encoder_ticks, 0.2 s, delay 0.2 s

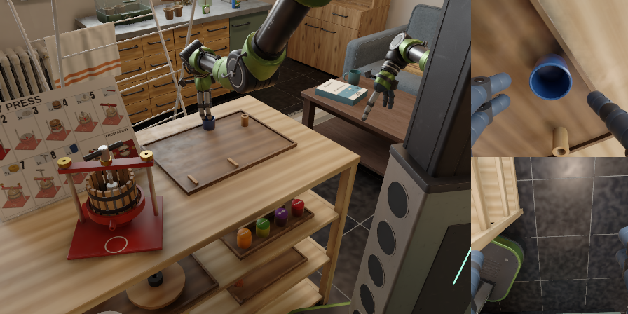R joints 7 27 57 33 -106 53, 595 -224 65, 5 2 -100, 52 -85 1, 126, tips 0 -75 146, 12 74 147, -12 74 147. L joints 22 30 54 30 -57 138, 663 391 81, -4 -9 -99, 98 -21 -2, 75, tips 0 46 146, 12 -45 147, -12 -46 147. Torso joints 738. Base. Camera -570 470 718, 82 -12 -56, -15 -99 0
2131,2358,2694,2426,838,2655,126,0,-75,146,12,74,147,-12,74,147,2294,2393,2668,2385,1402,3616,75,0,46,146,12,-45,147,-12,-46,147,738,0,0,2048

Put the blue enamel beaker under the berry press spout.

2131,2358,2694,2426,838,2655,126,0,-75,146,12,74,147,-12,74,147,2293,2419,2552,2418,1480,3560,63,0,37,145,12,-37,147,-12,-39,147,738,0,0,2048
